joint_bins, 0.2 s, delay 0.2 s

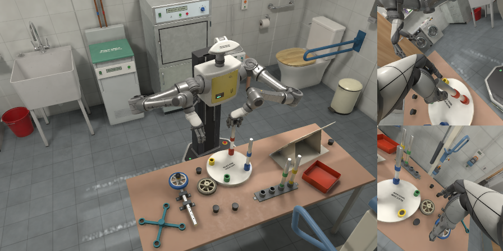R joints -13 89 40 129 -95 82 -144, 404 -392 1049, 0 0 -100, 100 0 0, 104, tips 9 -10 133, 25 112 135, 7 113 135, -11 113 131. L joints 75 28 -53 124 91 -70 -2, 414 -130 1001, -2 -5 -100, 33 94 -5, 26, tips 14 -22 134, 16 -82 135, 7 -48 75, -11 -43 68. Torso joints 651. Base. Camera 1473 -1021 2207, -66 35 -66, 50 87 -3

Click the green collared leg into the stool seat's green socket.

128 128 129 128 129 129 128 255 128 128 128 128 128 128 128 128 128 128 128 128 138 131 134 126 139 126 132 64 128 128 128 128 128 128 128 128 128 128 128 128 126 128 128 128
